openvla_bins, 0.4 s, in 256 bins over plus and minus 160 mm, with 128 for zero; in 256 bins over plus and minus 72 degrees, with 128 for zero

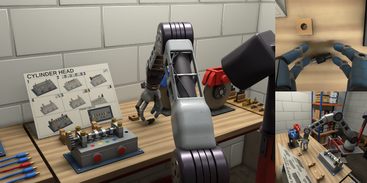R 51 114 1452, -11 87 48, 86 -15 48, 55, tips 18 -35 147, 18 36 147, -18 35 147, -18 -35 147. Base. Camera 591, -1 -95 -30

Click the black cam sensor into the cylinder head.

136 124 129 118 184 145 74 128 131 128 128 126 128 128 127 128 128 130 128 128 128 128
